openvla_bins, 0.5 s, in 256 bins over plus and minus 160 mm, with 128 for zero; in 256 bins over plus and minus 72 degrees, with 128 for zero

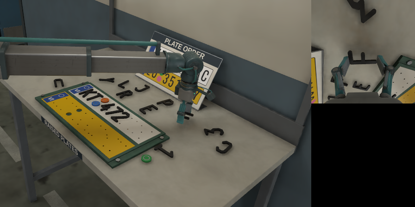R 113 50 1272, -7 86 51, -43 44 -79, 73. Camera 710, 7 -86 -51

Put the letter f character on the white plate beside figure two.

29 123 108 126 147 139 169
